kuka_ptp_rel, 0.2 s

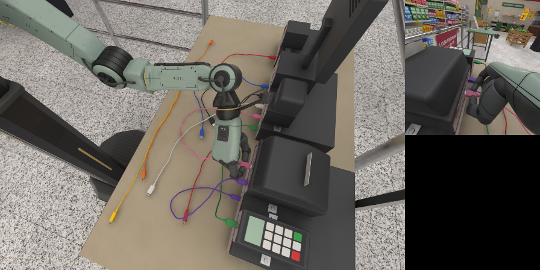R joints 86 42 61 -42 -85 107, -14 -749 125, -6 -47 -88, -99 12 1, 3, tips 20 40 128, 25 71 131, 8 54 75, -14 52 67. Torso joints 654. Base. Camera -218 -719 679, 42 20 -89, 35 -94 -5

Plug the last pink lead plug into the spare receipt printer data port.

PTP_REL {A1 0.04, A2 0.31, A3 -0.49, A4 -0.01, A5 0.20, A6 0.12}
GRIP(0.0)
SET_thumb({thumb_x 0.9, thumb_y -0.5, thumb_z -0.3})
